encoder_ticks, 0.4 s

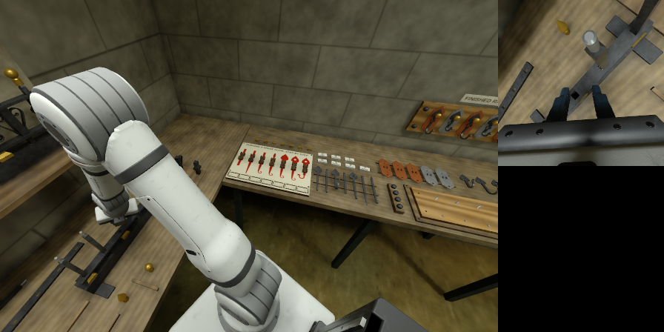R joints -13 29 123 7 4 25, 576 121 131, 41 10 -91, -28 -93 -23, 34. Torso joints 539. Base. Camera -22 90 774, 48 -53 -70, -74 -67 0
1900,2376,3444,2129,2089,2333,34,539,0,0,2048

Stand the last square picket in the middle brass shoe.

1887,2447,3277,2375,2315,2375,34,539,0,0,2048
